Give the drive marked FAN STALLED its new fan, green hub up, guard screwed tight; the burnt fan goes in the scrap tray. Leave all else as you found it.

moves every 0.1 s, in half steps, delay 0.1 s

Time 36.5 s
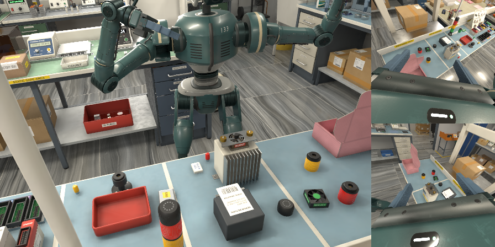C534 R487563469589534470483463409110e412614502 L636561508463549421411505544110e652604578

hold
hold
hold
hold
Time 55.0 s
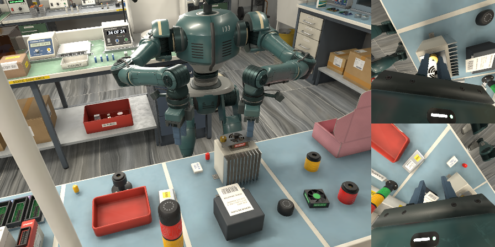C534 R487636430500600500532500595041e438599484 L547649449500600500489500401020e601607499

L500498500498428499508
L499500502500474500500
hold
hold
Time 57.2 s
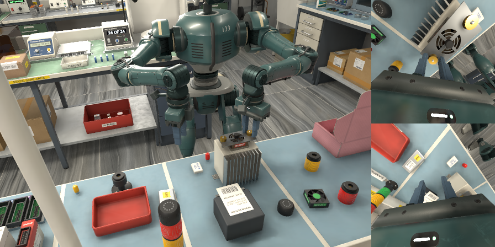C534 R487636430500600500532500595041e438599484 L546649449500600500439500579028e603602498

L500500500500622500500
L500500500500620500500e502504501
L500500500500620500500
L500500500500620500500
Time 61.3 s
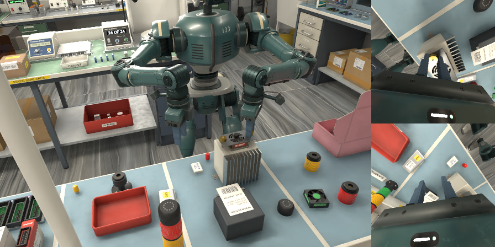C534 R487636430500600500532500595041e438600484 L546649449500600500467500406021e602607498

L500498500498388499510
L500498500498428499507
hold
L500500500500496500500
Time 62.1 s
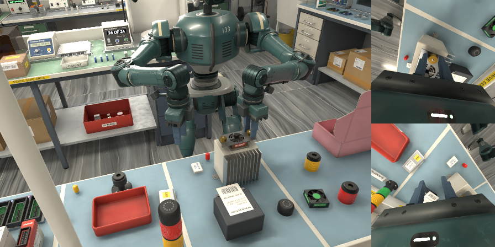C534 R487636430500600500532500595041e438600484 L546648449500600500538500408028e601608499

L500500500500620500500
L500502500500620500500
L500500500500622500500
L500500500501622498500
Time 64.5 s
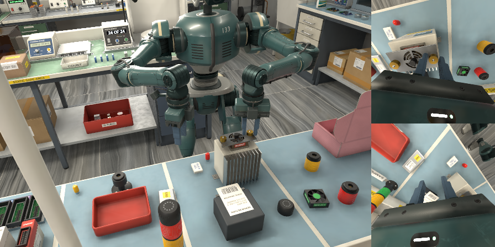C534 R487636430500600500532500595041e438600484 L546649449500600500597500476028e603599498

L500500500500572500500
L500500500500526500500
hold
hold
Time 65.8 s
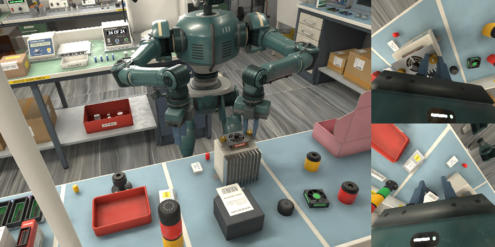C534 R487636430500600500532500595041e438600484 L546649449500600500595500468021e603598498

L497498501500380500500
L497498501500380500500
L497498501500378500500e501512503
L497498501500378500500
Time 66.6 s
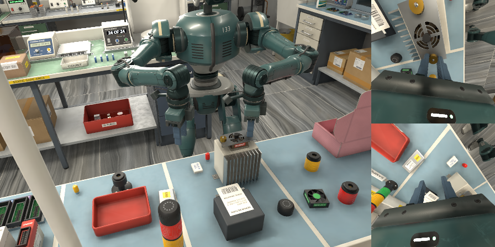C534 R487636430500600500532500595041e438600484 L547649449500600501511499599021e603601498

L497498501499380502500
L497498501499378502500
L498498499497378501500
L498498499498380499500
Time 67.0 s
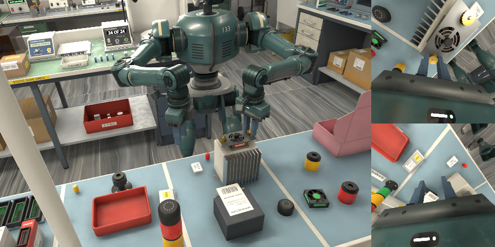C534 R487636430500600500532500595041e438600484 L547648449500600501429500571021e602602498

L498498499498380499500
L498498499498380499500
L498498499498378499500
L498498499498378499500
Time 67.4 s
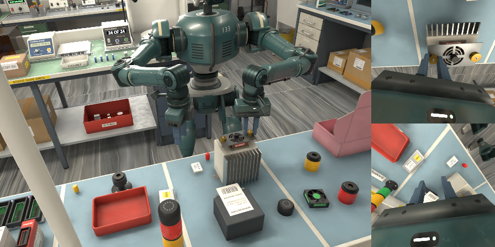C534 R487636430500600500532500595041e438600484 L546648449500600501401500490021e602604498

L498498499498380499500
L498498499500380500500
L498498499500380500500
L498498499500378500500
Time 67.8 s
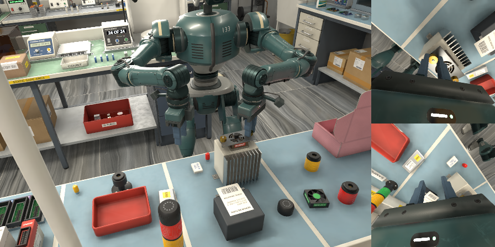C534 R487636430500600500532500595041e438600484 L546648449500600500446500416021e602605498

L498498499498378499500
L498498499498388499510e495518502
L498498499499430502507
L500500500500474500500
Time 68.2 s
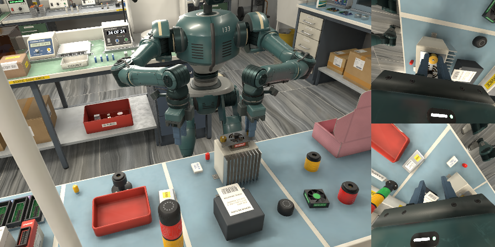C534 R487636430500600500532500595041e438600484 L546648449500600500530500405025e601608498

L502500501
L502500501500500500500
hold
hold
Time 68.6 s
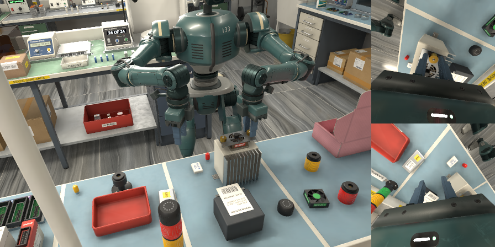C534 R487636430500600500532500595041e438600484 L546648449500600500541500409028e601608499

hold
L500500500500548500500
L500500500500598500500
L500500500500618500500
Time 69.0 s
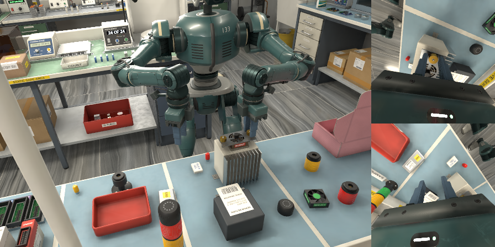C534 R487636430500600500532500595041e438600484 L546648449500600500528500404028e601608499

L500500500500618500500
L500500500500618500500
L500500500500618500500
L500500500500618500500
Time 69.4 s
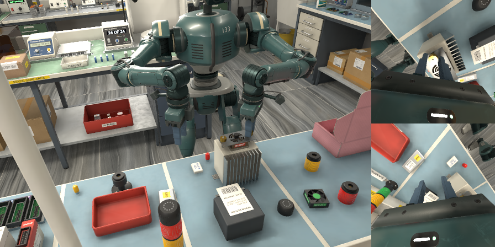C534 R487636430500600500532500595041e438600484 L546648449500600500445500417028e602606498

L500500500500618500500
L500500500500620500500
L500500500500620500500
L500500500500620500500
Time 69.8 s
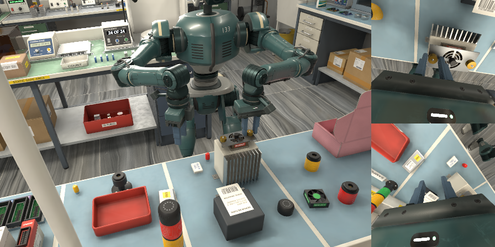C534 R487636430500600500532500595041e438600484 L546648449500600500401500489028e602604498

L500500500500618500500
L500500500500618500500
L500500500500618500500
L500500500500618500500
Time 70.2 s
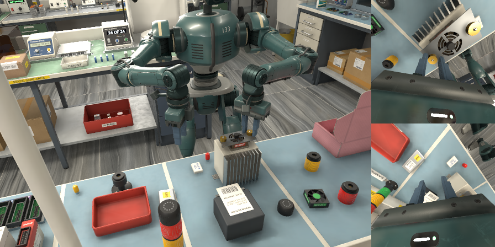C534 R487636430500600500532500595041e438600484 L546648449500600500428500570028e602602498

L500500500500612500472
L500500500500570500500
L500500500500526500500
hold
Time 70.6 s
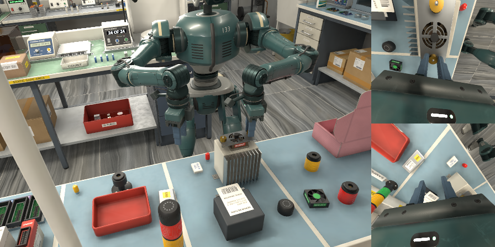C534 R487636430500600500532500595041e438600484 L546648449500600500494500600021e603601498

hold
hold
L500500500500450500500
L500500500500402500500
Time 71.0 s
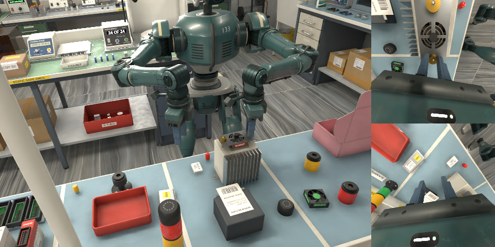C534 R487636430500600500532500595041e438600484 L546648449500600500492500600021e603601498

L500500500500382500500
L500498500500382500500
L500498500500382500500
L499498502500380500500
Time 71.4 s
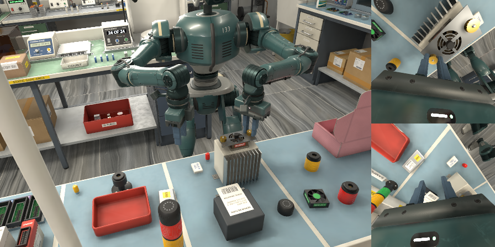C534 R487636430500600500532500595041e438600484 L546648449500600500419500559021e602602498

L499498502500380500500
L499496502500382500500
L499496502500382500500
L499496502500380500500e497514501
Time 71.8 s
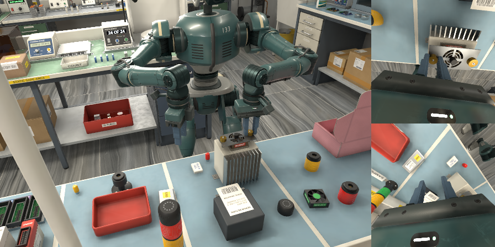C534 R487636430500600500532500595041e438600484 L547648449500600500403500475021e602603498

L499496502500380500500
L497496501498380499500
L497494501498382499500
L497494501500382500500
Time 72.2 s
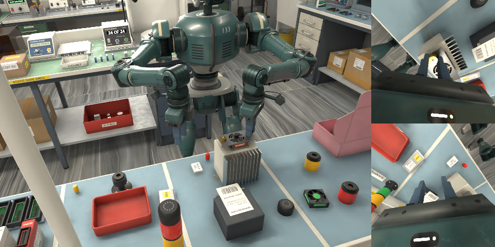C534 R487636430500600500532500595041e438600484 L547648449500600500458500409021e602606498

L497494501499380502500
L497494501499388502500
L498498499500430500500
L498500499500474500500
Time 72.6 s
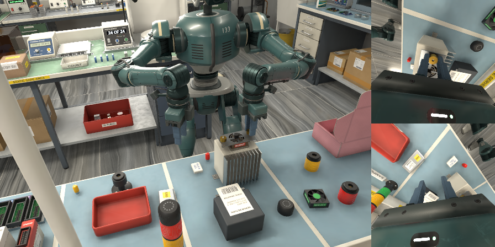C534 R487636430500600500532500595041e438600484 L547647449500600500537500407021e601607498

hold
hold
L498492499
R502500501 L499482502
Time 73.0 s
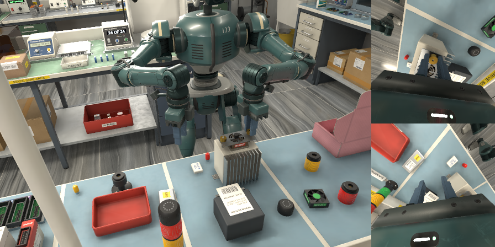C534 R487636430500600500532500595041e438600484 L547647449500600500542500409021e601607498

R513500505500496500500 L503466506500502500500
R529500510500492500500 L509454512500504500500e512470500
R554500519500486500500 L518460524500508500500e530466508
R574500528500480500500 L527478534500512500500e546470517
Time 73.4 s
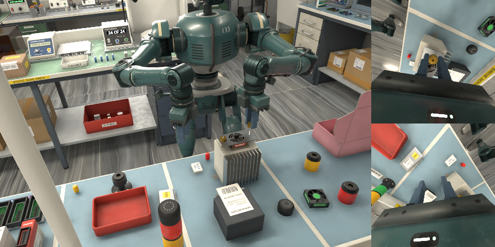C534 R491636432500600500528500596041e440600484 L548640451500600500540500408022e602604498

R590500535500476500500 L530512540500514500500e552486522
R597500536500474500500 L531546543502514501500
R594498533500476500500 L531572543502516501500
R583498528500478500500 L530586540500518500500
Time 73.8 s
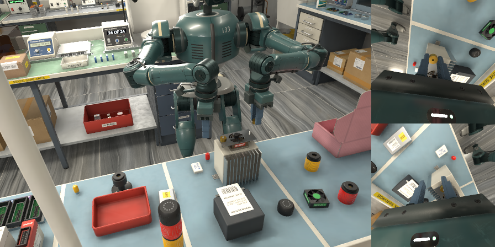C534 R511636439500600500510500599041e450600482 L554644460499600500530500405021e613601503

R561500523500484500500 L528592539501516498500
R538500514500490500500 L528592539501516498500
R519500506 L528590539500516500500
L529588537500516500500e532548541
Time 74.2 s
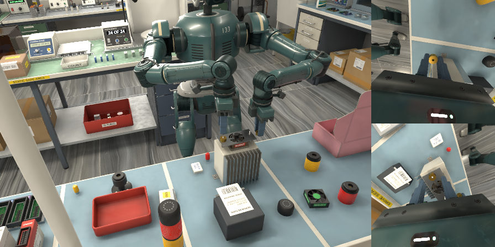C534 R522636443499600500500500600041e460599481 L560664468500600500518500402021e621611510

L528588536500516500500e527542538
L524584534500516500500
L519570527500512500500
L514556520500508500500
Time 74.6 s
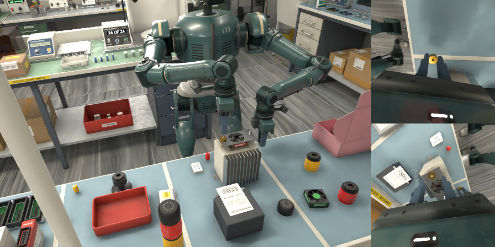C534 R523636444500600500500500600041e460599481 L566682476500600500507500400021e627619518

L508542509
L503530502
L500518500
L500510500500500500517
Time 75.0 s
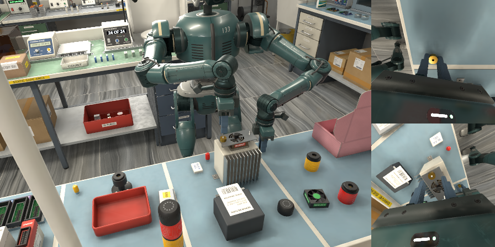C534 R523636444500600500500500600041e460599481 L567690478500600500504500400021e628623521

L500512500
hold
hold
hold
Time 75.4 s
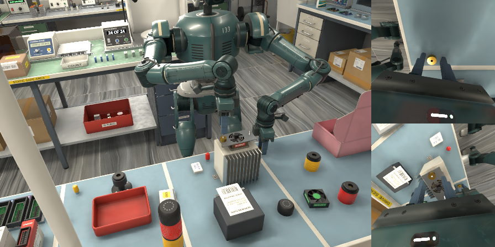C534 R523636443500600500500500600041e460599481 L568691477500600499504499400037e628624521

hold
hold
R501518498500514500491 L499494506
R500536496498528499500 L500484504500502500500
R500546496500532500500 L499462493495514502500
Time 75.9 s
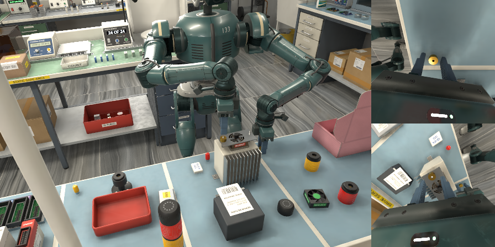C534 R523639443500600500507500600033e460600481 L567691478500600500504500400038e628624521

R500546496501528498500 L500446484490528501503
R501534498500518500500 L501432473481550501500
R500520500500506500469 L502424464474572501500
R502508501 L501418457467586497500
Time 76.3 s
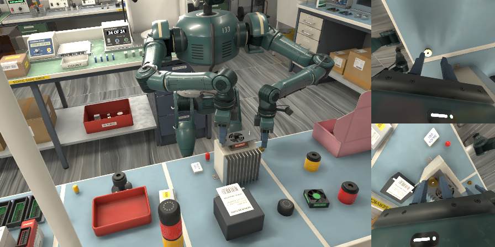C534 R523647442500600500524500597027e460605481 L567678473497599489476489404041e631619521

L501416454461594492500e524450511
L501416453458596485500
L502416451456594480500
L502414451454590472500
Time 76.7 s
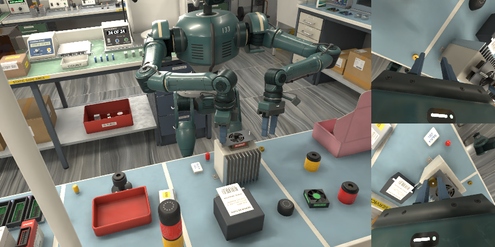C534 R523647442500600500523500597021e460605481 L568660464489593465420471447041e636609524

L501414453453586469500
L501420457455580466500
L501430462457568466500
L501448470468550475500
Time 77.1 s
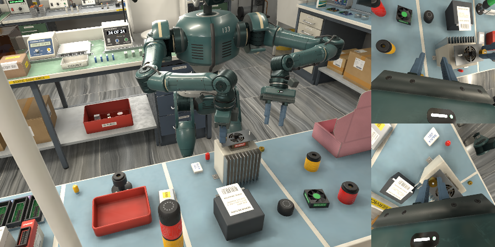C534 R523647442500600500523500597021e460605481 L568642454481581444402486512041e640602527

L502466480480532482500e504482505
L500484491490514490500
L499496497495504497500
L500500500
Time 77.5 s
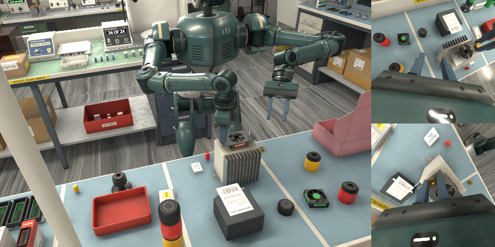C534 R523647442500600500523500597021e460606481 L568636450479575438406500533041e641599529

hold
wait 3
L501502498
hold
hold
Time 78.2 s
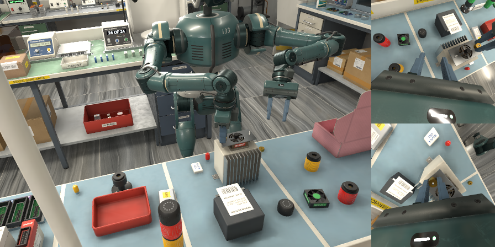C534 R523647442500600500523500597021e460606481 L568636450478575437406500533041e641599529

hold
R500502500500450500500
R500502500500400500500
R500502500500380500500
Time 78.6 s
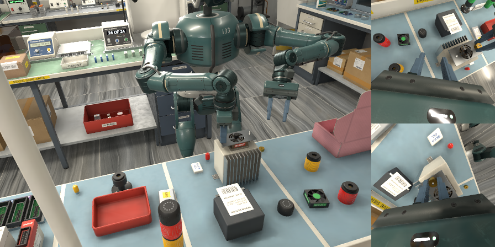C534 R523647442500600500499500600021e460606481 L568636450478575437406500533041e641599529

R500502500500380500500
R500502500500380500500
R500502500502380501500
R500502500502378501500
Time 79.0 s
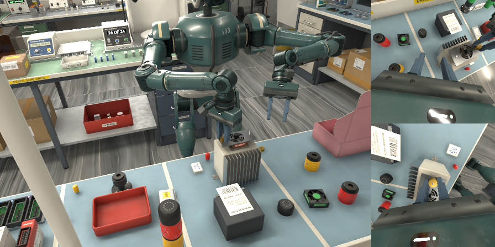C534 R523647442500600500422500562021e459604481 L568636450478575437406500533041e641599529

R500502500502378501500
R500502500502378501500
R500502500502380501500
R500502500500380500500
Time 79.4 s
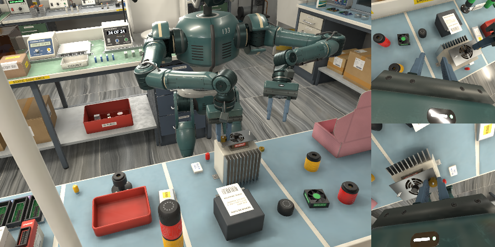C534 R523647442500600500402500478021e459602481 L568636450478575437406500533041e641599529

R500502500500378500500
R500502500502378501500
R500502500502380501500
R500502500502380501500
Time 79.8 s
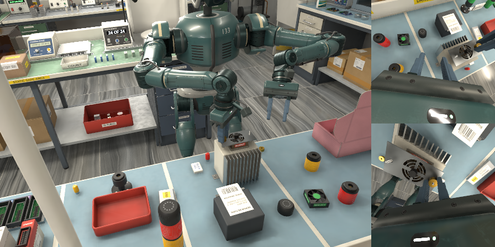C534 R523647442500600500456500410021e459601481 L568636450478575437406500533041e641599529

R500502500503380499500
R500502500503378499500
R500502500500378500500
R500502500500380500500
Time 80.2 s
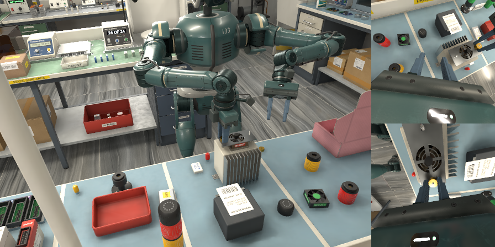C534 R523647442500600500543500410021e459600481 L568636450478575437406500533041e641599529

R500502500502380501500
R500502500502378501500
R500502500502380501500
R500502500502380501500
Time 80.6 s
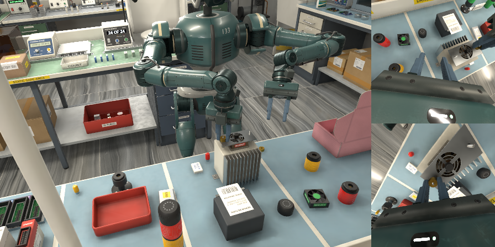C534 R523647442500600499597500476021e458599481 L568636450478575437406500533041e641599529

R499502502502378501500
R499502502502378501500
R500502500502388501510
R500502500502430501507
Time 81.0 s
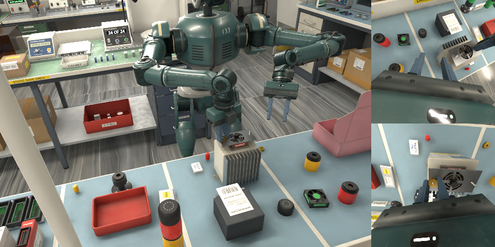C534 R523647442501600500580500560022e458598481 L568636450478575437406500533041e641599529

R502500501500474500500
hold
R500498500500500500500
hold
R500500500
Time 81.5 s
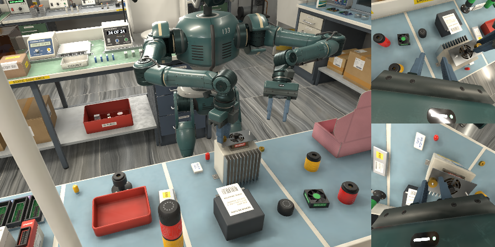C534 R523647443500600500565500576028e458598481 L568636450478575437406500533041e641599529

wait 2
R500500500500550500500
R500500500500600500500
R500500500500618500500e503510499
R500502500499620502500
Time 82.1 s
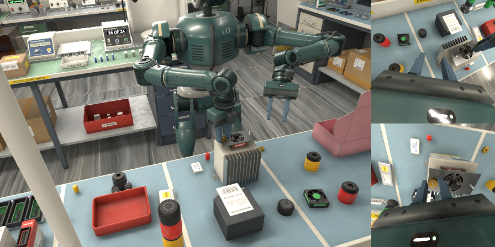C534 R523647443500600500588500548028e458598481 L568636450478575437406500533041e641599529

R500502500500622500500
R498500499500620500500
R498500499500620500500
R500500500499622502500
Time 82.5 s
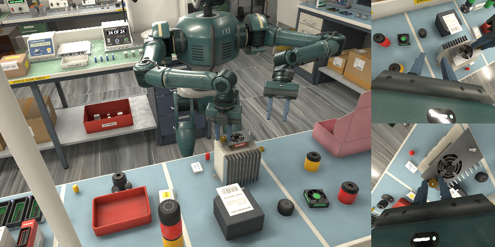C534 R523647442500600500593500463028e458600481 L568636450478575437406500533041e641599529

R502500501499620502500
R500500500498620499500
R500500500498620499500
R500500500500622500500
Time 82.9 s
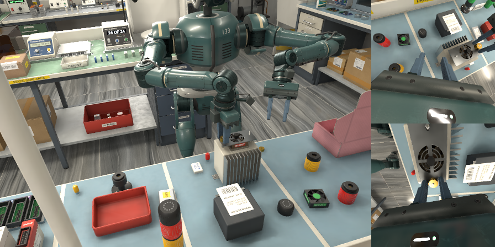C534 R523647442500600500529500404028e459600481 L568636450478575437406500533041e641599529

R500500500500622500500
R500500500500622500500
R500500500500620500500
R500502500499620502500
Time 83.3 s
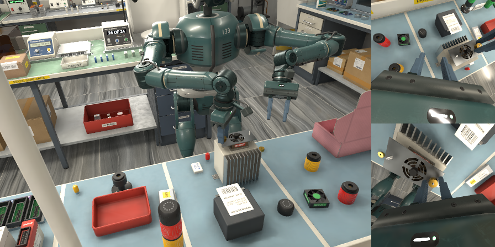C534 R523647442500600500443500418028e459601481 L568636450478575437406500533041e641599529

R500500500499620502500
R500500500500620500500
R500500500500622500500
R500500500500622500500
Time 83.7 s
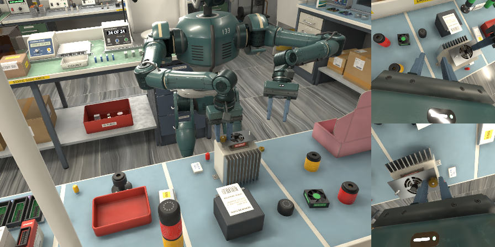C534 R523647442500600500400500492028e459602481 L568636450478575437406500533041e641599529

R500500500500622500500
R500500500499620502500
R500502500499620502500e503514502
R500502500500622500500
